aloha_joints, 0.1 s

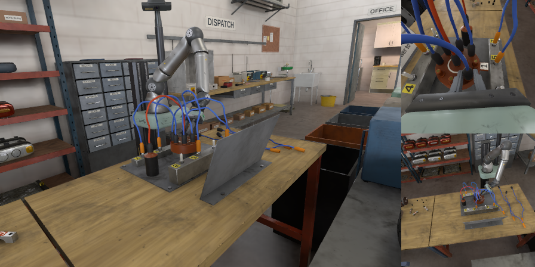R joints -29 40 -28 131 -76 35 158, 444 -145 125, 14 -78 -61, -98 -19 2, 23. Torso joints 590. Base. Camera 1258 -888 444, -66 69 -29, 73 68 -5
[-0.515, 0.702, -0.494, 2.280, -1.330, 0.617, 2.765, 0.21, 0.590, 0.000, 0.000, 0.000]

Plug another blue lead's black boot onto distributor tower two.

[-0.513, 0.703, -0.495, 2.279, -1.331, 0.616, 2.764, 0.33, 0.590, 0.000, 0.000, 0.000]
